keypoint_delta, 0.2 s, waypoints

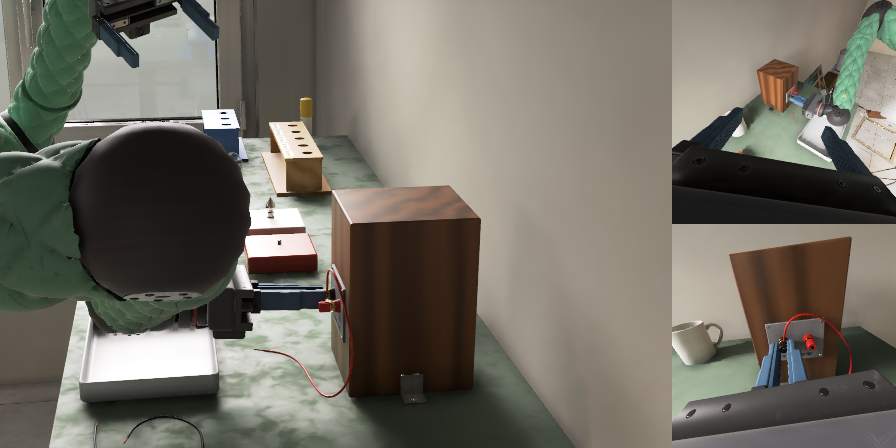R -24 449 1114, 99 6 16, 17 -11 -98, 11. L -211 201 1374, 61 46 -64, -78 21 -59, 110. Base. Camera 537, 0 31 95, 100 0 0

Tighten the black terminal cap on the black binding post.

R499498500503488489498510512 L500501500500499500500499500 B500500500
